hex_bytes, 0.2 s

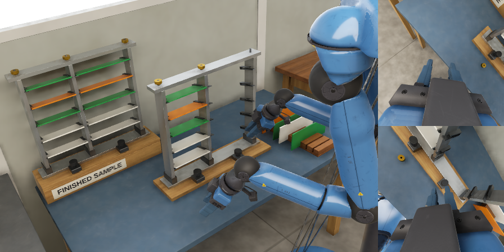R 187 872 1342, -52 81 28, -10 -38 92, 20. L -8 871 919, -55 81 22, 28 -7 96, 42. Base. Camera 1074, -4 52 85, 100 7 0

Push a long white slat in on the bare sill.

800800800800800800C908008008008008008008DB7BB772800
